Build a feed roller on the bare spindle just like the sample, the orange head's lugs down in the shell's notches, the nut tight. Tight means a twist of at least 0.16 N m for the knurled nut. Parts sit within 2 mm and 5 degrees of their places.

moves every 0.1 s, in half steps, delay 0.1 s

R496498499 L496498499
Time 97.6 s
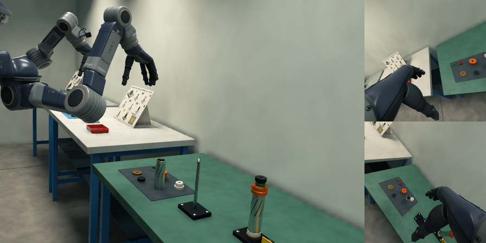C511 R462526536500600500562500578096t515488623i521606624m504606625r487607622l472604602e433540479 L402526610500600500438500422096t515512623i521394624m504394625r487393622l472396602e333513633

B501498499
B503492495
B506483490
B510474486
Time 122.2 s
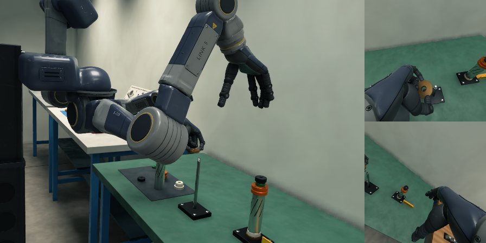C511 R538526441500600500585500552096t515488623i521606624m504606625r487607622l472604602e490540398 L519585531518587453426480435025t516480609i516426608m506455563r490457556l478459551e442562594

L523506469
L525508470e523494475
L513514481e512496487
L502520493
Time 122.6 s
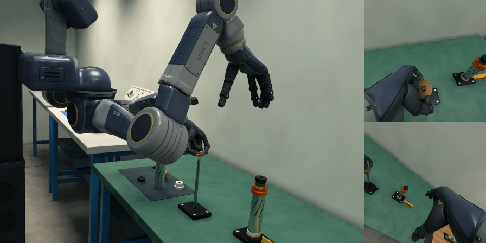C511 R538526440500600500585500552096t515488623i521606624m504606625r487607622l472604602e490540398 L524587525517587454426480435025t516480609i516426608m506455563r490457556l478459551e446562589

L498522501
L497522503
L496520501
L497522500
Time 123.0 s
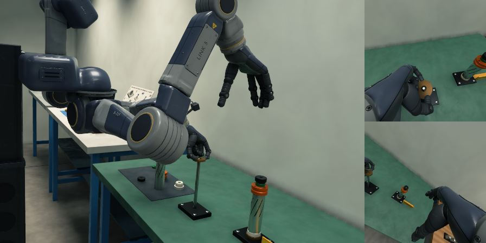C511 R538526441500600500585500552096t515488623i521606624m504606625r487607622l472604602e490540398 L525592524518587453426480435025t516480609i516426608m506455563r490457556l478459551e446564589

L497538500
L498554501
L496560501e489526499
L496560501e487528498
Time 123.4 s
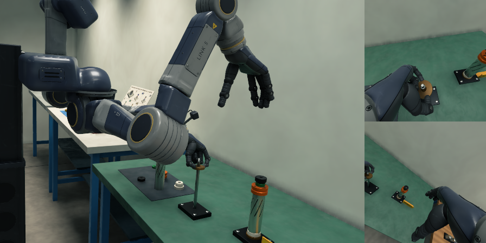C511 R538526441500600500585500552096t515488623i521606624m504606625r487607622l472604602e490540398 L525601524517587453426480435025t516480608i516426608m506455563r490457556l478459551e444569588

L498560501e488528495
L497562500e488528495
L496562501e488526495
L497562503t502479488i503520494e489526494
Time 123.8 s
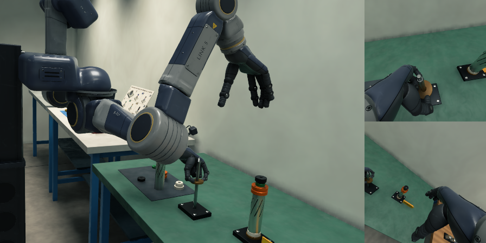C511 R538526441500600500585500552096t515488623i521606624m504606625r487607622l472604602e490540398 L525614524518587453426480435025t516480608i516426608m506455563r490457556l478459551e442575588

L498560501e489526491
L498560501e489526491
L497560503i504522492e491524489
L497556503e491522489
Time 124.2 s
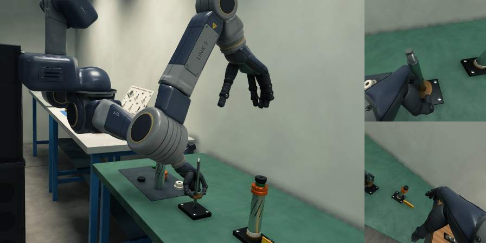C511 R538526441500600500585500552096t515488623i521606624m504606625r487607622l472604602e490540398 L525628524518587453426480435024t517479608i516425609m506455563r490457556l478459551e439580586

L497542503e494516490
L498526501e498510494
L498510501e500504497
hold
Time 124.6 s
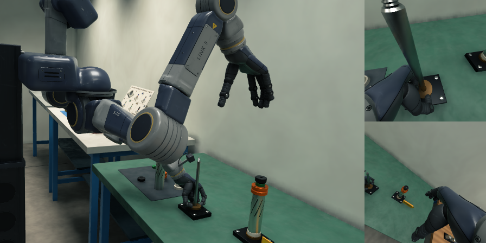C511 R538526441500600500585500552096t515488623i521606624m504606625r487607622l472604602e490540398 L525637524518587454426481435024t517479608i517426608m506455563r490457556l478459551e437584584

L498508501
hold
L498498501500500500500
Li502521494
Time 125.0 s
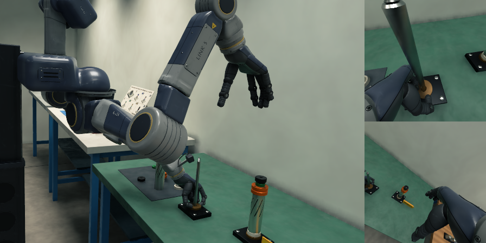C511 R538526441500600500585500552096t515488623i521606624m504606625r487607622l472604602e491540398 L525637524519587454426481435024t518480609i517426608m506455563r490457556l478459551e437584584

hold
L498500501
hold
L498498501500500500500
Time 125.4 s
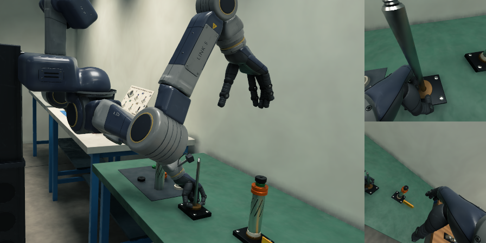C511 R538526441500600500585500552096t515488623i521606624m504606625r487607622l472604602e490540398 L525637524519587454426482435024t517479608i516426609m506455563r490457556l478459551e437584584

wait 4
L498498501500500500500
hold
hold
hold
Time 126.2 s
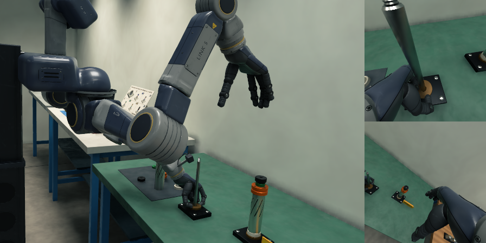C511 R538526441500600500585500552096t515488623i521606624m504606625r487607622l472604602e490540398 L525637524519587455426482435024t517479608i516425609m506455563r490457556l478459551e437584584

L498500501t500485493i502515496
L498504501498500501500t500496499i501504500
L497508503497500503500t500501500i500499500
Lt500502499i500497500
Lt500502499i499495501
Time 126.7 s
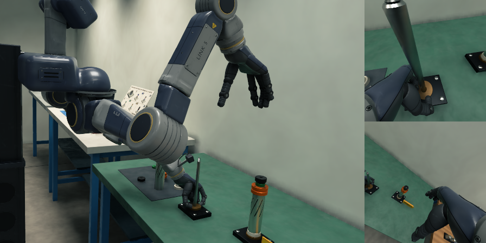C511 R538526441500600500585500552096t515488623i521606624m504606625r487607622l472604602e490540398 L525637525519587454426482435026t517482609i517427608m506455563r490457556l478459551e437584584

Lt498504500i498493502m500500501r500500501l500500501
Lt498507503i497489506m500501505r500502503l500501504
Lt499505502i497488507m500502507r500502506l501503504
Lt500502501i498488506m500501507r500500504l500501504
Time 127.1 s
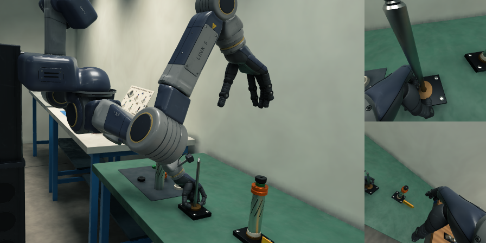C511 R538526441500600500585500552096t515488623i521606624m504606625r487607622l472604602e490540398 L525637524519587454426482435032t515487610i516424609m506456566r490458558l478459553e437584584

Li498487505m500500506r500500502l500500503
L498512501498500504500t500499500i498486505r500500502l500500503
L498510501i497485504l501500502
L497510500i497484504m500500501r500500502l501500502
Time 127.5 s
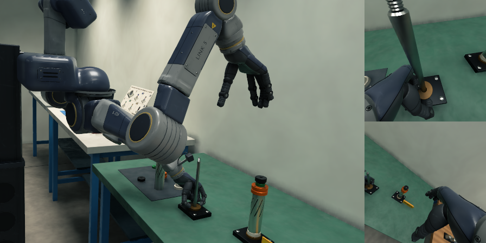C511 R538525441500600500585500552096t515488623i521606624m504606625r487607622l472604602e491540398 L525636524519587454426482435033t516488610i516424612m506457573r490459562l478461557e437584584

L497510500i497483504r500500502
L495504504i497482503r500500502
L491492511i498482503l500500501
L480476523i498483501r500501501
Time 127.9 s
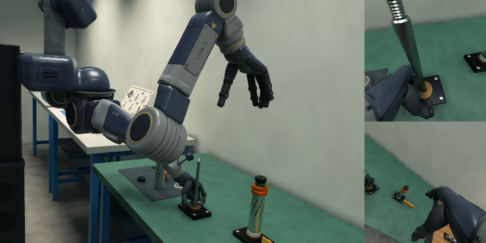C511 R538526440500600500585500552096t515488623i521606624m504606625r487607622l472604602e491540398 L525635525519587454426482435036t516487610i515417614m506457574r490459565l478460559e437584585

L466454543i498490500e473488542
L456438559498502501500i500506498r500501501e459480557
L458438574500510497500i502513497e448478562
L468444581503518495500i502513497e442474561
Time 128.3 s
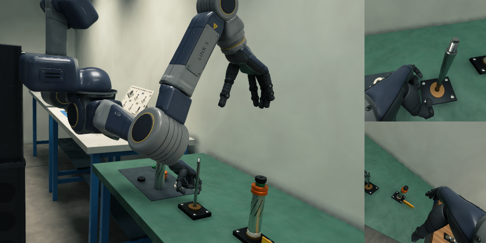C511 R538526441500600500585500552096t515488623i521606624m504606625r487607622l472604602e491540398 L518626535518587454426481436040t516487610i513409614m506457574r490460566l478460559e431582593

L477446589503526492500e436470561
L481448594503530492500e434466558
L481448597505530490500e436464551
L481448597505528490500e439462543
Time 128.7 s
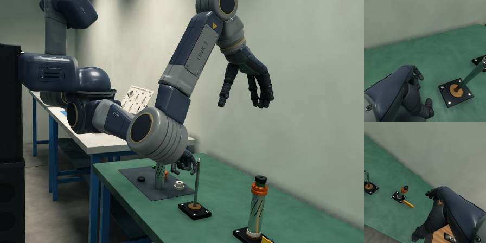C511 R538526441500600500585500552096t515488623i521606624m504606625r487607622l472604602e490540398 L514614555514587453414488451035t515487610i515419612m506457574r490460566l478460559e418576606

L481448597505528490500
L481452594505530490500
L484462585504532489500
L488476571504528489500
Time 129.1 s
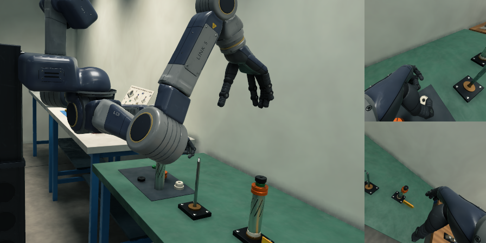C511 R538526441500600500585500552096t515488623i521606624m504606625r487607622l472604602e490540398 L510604575511588454405496471035t515487610i515419611m506457574r490460566l478460559e405569614

L491498548503516495500
L493512525
L495510510
hold
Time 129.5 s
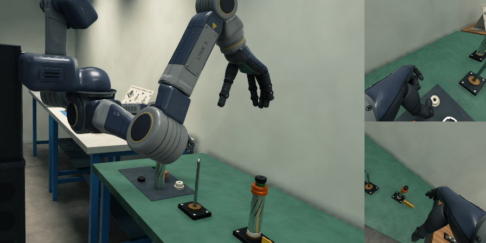C511 R538526441500600500585500552096t515488623i521606624m504606625r487607622l472604602e490540398 L509604584509588454402500480035t515487610i515419611m506457574r490460566l478460559e401570614

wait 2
Lt500501501i500499502
Lt501506508i499492509
Lt501514512i499483512
Lt500520511i500482510
Lt498517505i501487503
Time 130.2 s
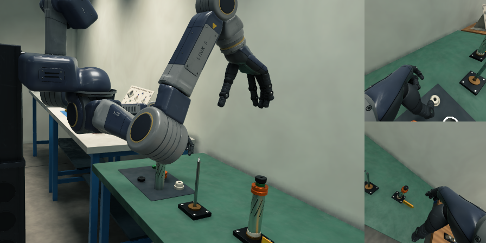C511 R538526441500600500585500552096t515488623i521606624m504606625r487607622l472604602e490540398 L509604584509588454402500480046t516494618i514409621m506457574r490460566l478460559e401570614

Lt500510501i501493500
Lt500504499
hold
hold
